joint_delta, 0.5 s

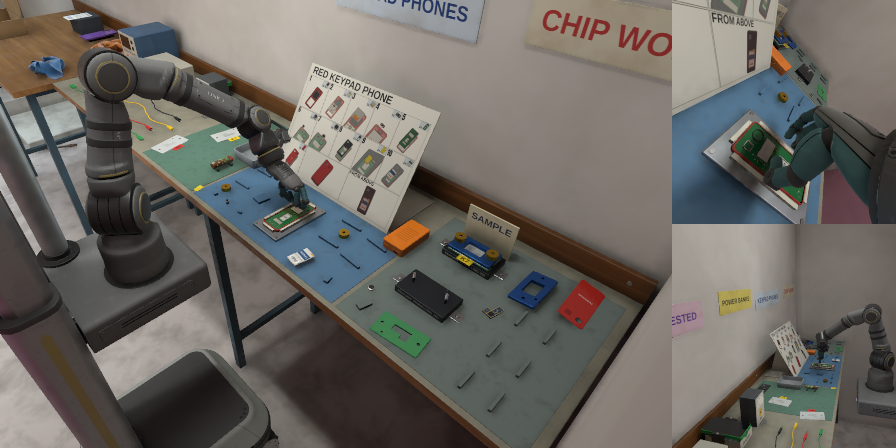R joints -51 13 -59 121 -35 51 106, 407 -134 37, 3 -1 -100, 0 -100 1, 19, tips 14 18 90, 14 61 91, 6 37 62. Torso joints 474. Base. Camera -145 -841 704, 54 55 -63, 72 -70 1

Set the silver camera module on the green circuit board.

R451453495526463541555493t501505500i501495500m500500500
